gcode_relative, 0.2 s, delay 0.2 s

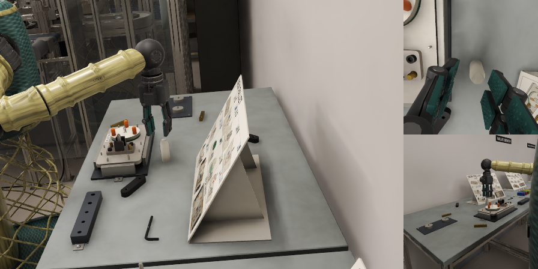R 485 -682 112, 0 1 -100, 81 -58 -1, 42. Base. Camera 149 -1936 672, 32 85 -42, 92 -39 -8

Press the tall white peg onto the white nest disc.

G91 G1 X-0.3 Y-0.6 Z-1.0 A0.0 B0.2 C0.4 S41.9
